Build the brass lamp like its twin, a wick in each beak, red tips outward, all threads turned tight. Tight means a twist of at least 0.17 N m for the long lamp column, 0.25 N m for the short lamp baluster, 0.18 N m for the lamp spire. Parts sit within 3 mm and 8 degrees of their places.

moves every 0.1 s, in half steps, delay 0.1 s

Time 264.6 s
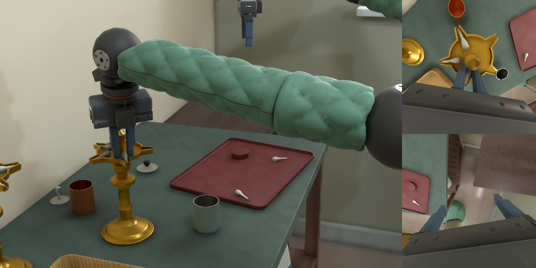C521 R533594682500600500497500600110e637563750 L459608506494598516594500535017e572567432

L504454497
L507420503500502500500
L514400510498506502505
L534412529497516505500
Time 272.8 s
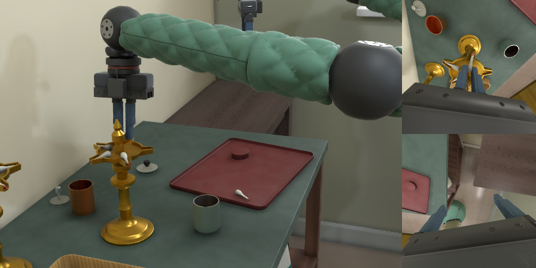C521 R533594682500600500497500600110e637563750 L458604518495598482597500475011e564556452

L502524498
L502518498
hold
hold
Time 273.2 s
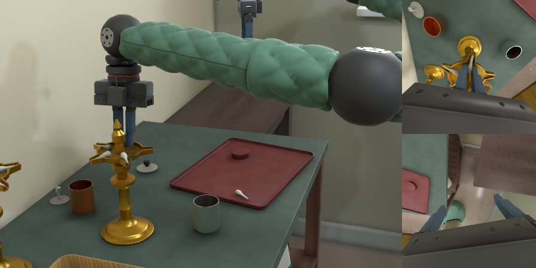C521 R533594682500600500497500600110e637563750 L458608518495598483596500473011e564558451

hold
L504498497500500500507
hold
L502498498
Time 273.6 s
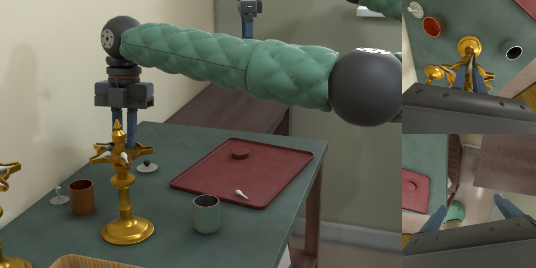C521 R533594682500600500497500600110e637563750 L458609518495598483596500473018e564558451

hold
L502486500
L504468499
L510454501502508498504
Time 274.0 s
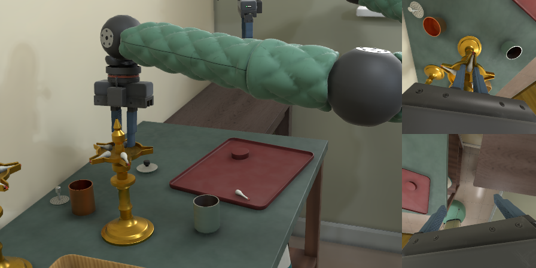C521 R533594682500600500497500600110e637563750 L458606518495598483596500473018e564557451

L521450507502520498500
L541472516503540495500
L563506529505564493500
L580536539507584491500e511526466
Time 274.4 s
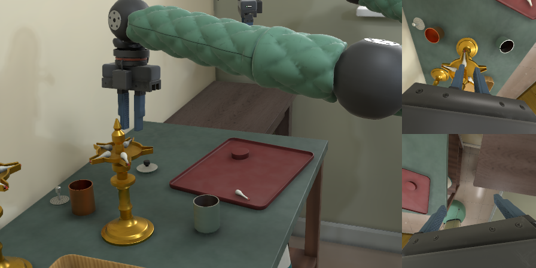C521 R533594682500600500497500600110e637563750 L468602523494599487581498441022e566556446

L589548544509594491500
L591546546507596493500
L592548548508598497500
L594546547508598499500
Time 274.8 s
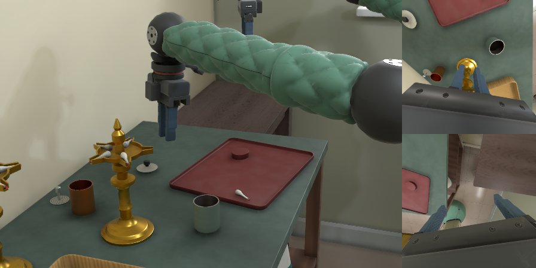C521 R533594682500600500497500600110e637563750 L483611531492600496533499406022e570562436

L596550547506598501500
L594548547507598503500e507538481
L591548546505598505500
L589550546505596507500
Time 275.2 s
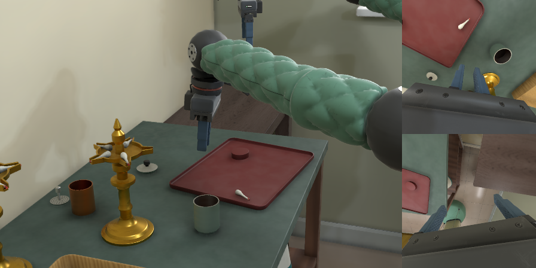C521 R533594682500600500497500600110e637564750 L502622541490599506465502406022e574569429

L589558544503594510500
L569572533503574510500
L543592520503544506500e498552498
L521592509502520502500
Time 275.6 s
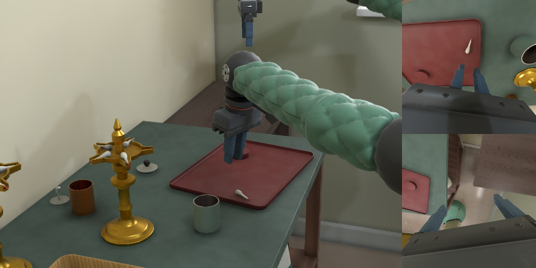C521 R533594682500600500497500600110e637564750 L517640548489598513422500438022e575578426

L508566501
L502538498
L502514498
hold
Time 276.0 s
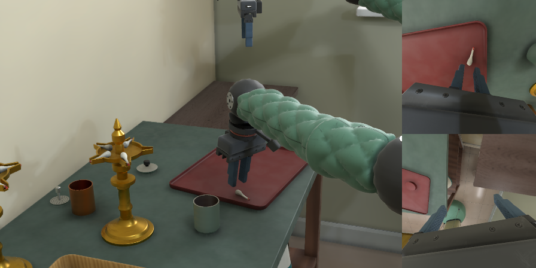C521 R533594682500600500497500600110e637564750 L517647548489598514421500439022e576583426

hold
hold
L500510498
L502522498
L502530498
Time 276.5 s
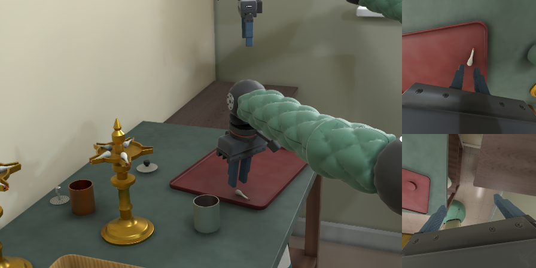C521 R533594682500600500497500600110e637564750 L517649548489598514421500439022e575584426

L502526498
L502514498
hold
hold
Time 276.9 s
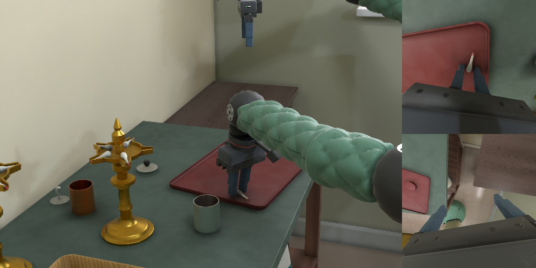C521 R533594682500600500497500600110e637564750 L517654548489598514421500439022e575586426

L504498499500500500497
hold
hold
L502496498500500500497
hold
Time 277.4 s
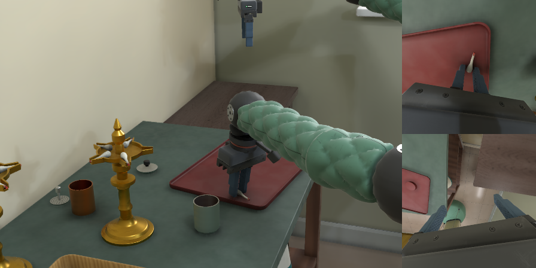C521 R533594682500600500497500600110e637564750 L517654548490598514421500439016e575586426

L502496498500500500497
hold
L502498500500500500497
hold
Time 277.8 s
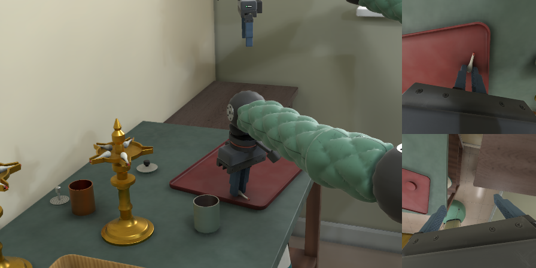C521 R533594682500600500497500600110e637564750 L517654548490599514421500439011e575586426

L502498498500500500497
L502498498
hold
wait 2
L500478498500498500500
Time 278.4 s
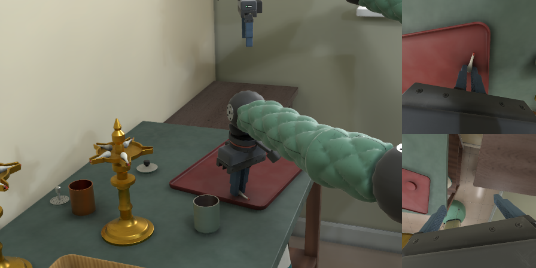C521 R533594682500600500497500600110e637564750 L517654548490599514421500439011e575586426

L493458493500496500500
L471432478500484500500
L448416461500472500500
L428406448498462500500
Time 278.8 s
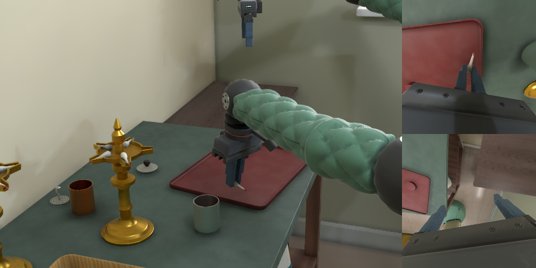C521 R533594682500600500497500600110e637564750 L511642545489599512428500431011e576581425

L421406441498458498500e493454511
L417408439500456498500e493454511
L415406439500454500500
L417406441500454502500
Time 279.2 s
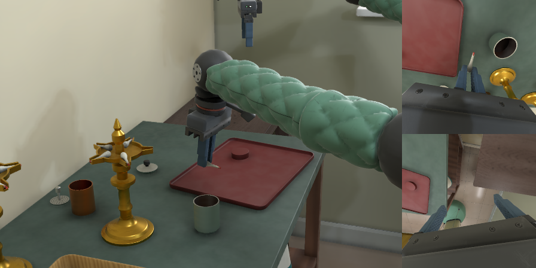C521 R532593682500600500497500600110e637563750 L494623533487599508453501412011e576571426

L419412439498456502500
L419410441498458502500
L417408441500456502500
L423416444500458502500
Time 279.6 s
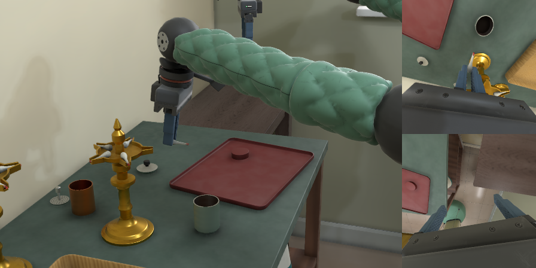C521 R533594682500600500497500600110e637563750 L474602519484599502487500401011e574562429

L432432449501462504500
L448472461499472504500
L464512471498480502500
L481538482500490502500
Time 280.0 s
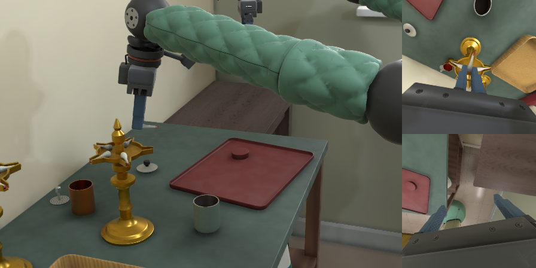C521 R533594683500600500497500600110e637563750 L464598512483599499504500400011e572559433

L493536493500496502500
L502520498
hold
hold
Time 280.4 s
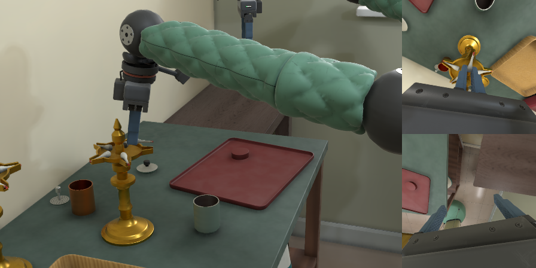C521 R533594682500600500497500600110e637563750 L463604512482598499506500400011e572562433

hold
L502508498
L502520498
L502524498
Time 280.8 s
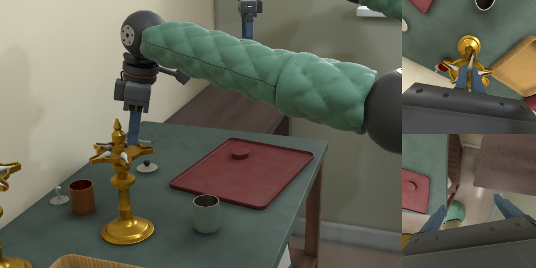C521 R533594682500600500497500600110e637563750 L463605512482598499506500400011e572563433

L502518500
L504508499
hold
L504498497
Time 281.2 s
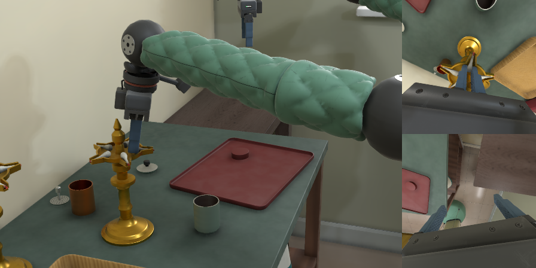C521 R533594682500600500497500600110e637563750 L463608512482598499506500400011e572564433

hold
hold
hold
L502498498500500500505
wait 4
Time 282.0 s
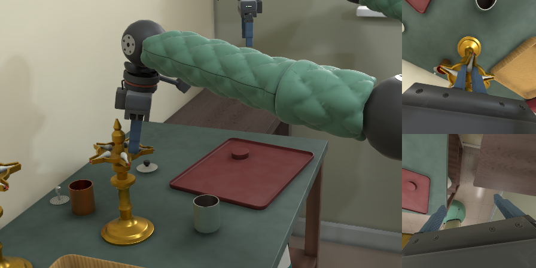C521 R533594682500600500497500600110e637563750 L463608512482598499506500400016e572564433

hold
L502486498
L502466498e492488517
L504434497e495470519
L504400497
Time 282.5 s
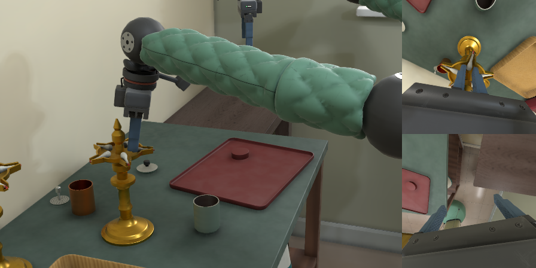C521 R533594682500600500497500600110e637563750 L463604512482598499506500400016e572560433

L511384492502500498540
L525392478501500494540
L548424453502500486540
L571456429501500478540
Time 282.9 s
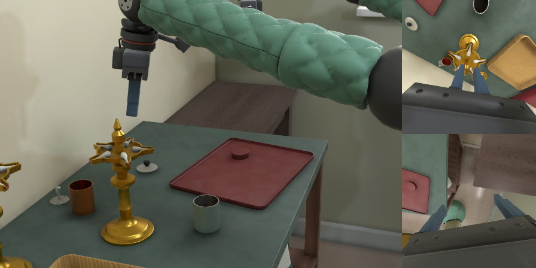C521 R533594683500600500497500600110e637563750 L466583509485599499506500400043e575552432

L574484425501500476540
L555494444501500482538
L532496469
hold
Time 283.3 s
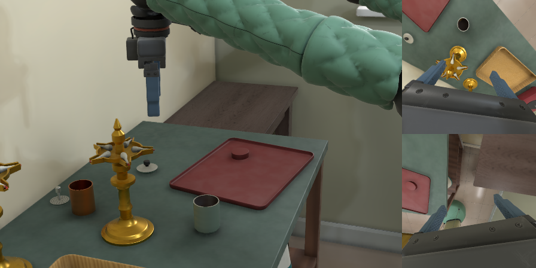C521 R533593682500600500497500600110e637563750 L478580497499600500506500400110e580552424

L506498499500500498500
hold
hold
hold
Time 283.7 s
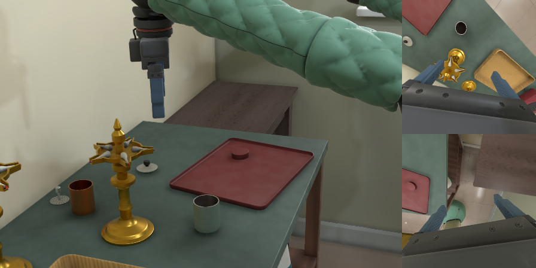C521 R533594683500600500497500600110e637563750 L479580496500600500506500400110e580552424

hold
hold
hold
hold
